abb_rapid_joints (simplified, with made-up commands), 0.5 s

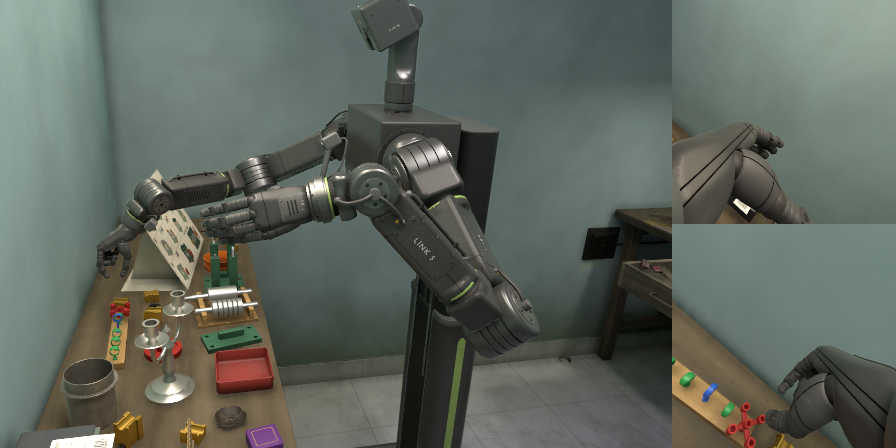R joints 57 23 -59 68 38 -59 38, 671 -126 134, 0 7 -100, 100 7 0, 12, tips 12 22 104, 13 56 105, 5 37 62, -8 34 55, -18 33 50. L joints -19 49 54 138 71 -60 85, 421 361 443, 63 -71 -31, -75 -67 1, 81, tips 13 10 103, 18 -89 104, 3 -89 105, -11 -90 102, -24 -88 86. Torso joints 801. Base. Camera 460 1123 689, -23 -92 -33, -97 23 5
T_ROB_R: MoveAbsJ [57.2,23.4,-59.4,68.0,38.0,-59.2,38.0], v10, fine, tool0;
T_ROB_R: g_MoveTo 11.9;
T_ROB_R: Set_thumb [12.3,22.0,104.4];
T_ROB_R: Set_index [12.9,56.3,105.0];
T_ROB_R: Set_middle [5.2,36.7,62.4];
T_ROB_R: Set_ring [-8.3,33.6,55.4];
T_ROB_R: Set_little [-18.1,32.8,50.3];
T_ROB_L: MoveAbsJ [-19.5,49.4,54.2,138.0,71.4,-60.5,85.3], v10, fine, tool0;
T_ROB_L: g_MoveTo 80.6;
T_ROB_L: Set_thumb [12.6,10.3,103.3];
T_ROB_L: Set_index [17.8,-89.0,104.3];
T_ROB_L: Set_middle [3.3,-89.5,105.3];
T_ROB_L: Set_ring [-10.6,-90.1,102.1];
T_ROB_L: Set_little [-23.7,-87.9,85.8];
Set_torso [800.8];
Set_base [0.0,0.0,0.0];

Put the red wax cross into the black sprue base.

T_ROB_R: MoveAbsJ [54.2,22.2,-62.0,62.6,36.6,-51.9,38.3], v100, fine, tool0;
T_ROB_R: g_MoveTo 12.2;
T_ROB_R: Set_index [12.1,57.1,104.9];
T_ROB_R: Set_middle [5.2,36.7,62.5];
T_ROB_R: Set_little [-17.9,32.8,50.4];
Set_base [-0.1,0.0,0.0];
